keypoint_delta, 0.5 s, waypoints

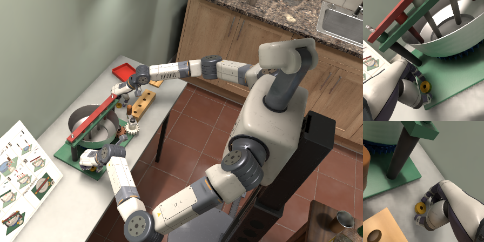R -106 1210 1152, 0 100 0, -100 0 -6, 21, tips 15 21 124, 15 72 126, 7 43 71, -10 40 62, -22 40 56. L -163 1192 760, 0 100 0, 90 0 -44, 20, tips 15 -23 125, 15 -71 126, 6 -44 69, -10 -41 62, -22 -40 56. Base. Camera 1227, 13 74 66, 99 -17 0

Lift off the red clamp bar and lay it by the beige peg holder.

R489351463500501493491499509t500497500i500504500m499500503r500500504l501498504 L513429490484502507484494524t500499500i500500500m500501506r500501504l500500504 B500500500
